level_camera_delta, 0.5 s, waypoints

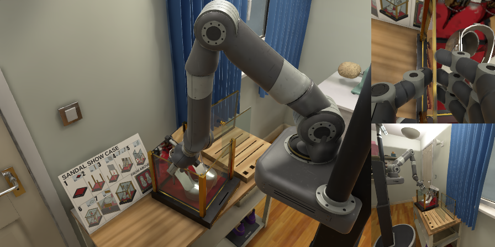R -75 830 870, -34 85 41, 60 -14 79, 0, tips 0 -12 175, 30 11 178, 0 10 178, -30 9 178. Base. Camera 1814, -2 57 82, 100 4 0

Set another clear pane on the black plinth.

R501500500500500500507t500495500i500505500m500505500r500505500 B500500500
